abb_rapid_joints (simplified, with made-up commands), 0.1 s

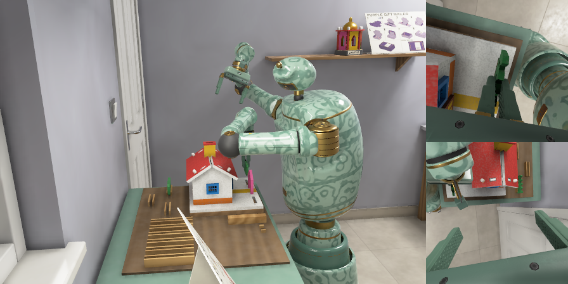R joints 126 62 -52 126 -107 132 107, 353 -226 1200, 38 28 -88, 89 14 42, 110. L joints 98 -8 -85 108 126 -118 65, 302 -107 919, 1 -3 -100, -100 2 -1, 7. Torso joints 238. Base. Camera 566 1457 1479, -8 -96 -28, -100 9 -3
T_ROB_R: MoveAbsJ [126.3,61.8,-51.6,126.2,-107.3,132.4,106.8], v10, fine, tool0;
T_ROB_R: g_MoveTo 109.6;
T_ROB_L: MoveAbsJ [97.9,-8.4,-84.9,108.3,126.1,-117.9,65.0], v10, fine, tool0;
T_ROB_L: g_MoveTo 7.4;
Set_torso [237.8];
Set_base [0.0,0.0,0.0];

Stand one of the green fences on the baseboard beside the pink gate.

T_ROB_R: MoveAbsJ [126.4,61.8,-51.6,126.1,-107.3,132.5,106.7], v10, fine, tool0;
T_ROB_R: g_MoveTo 110.0;
T_ROB_L: MoveAbsJ [94.8,-8.2,-87.0,109.2,122.7,-117.3,65.1], v200, fine, tool0;
Set_base [0.0,-0.1,0.0];
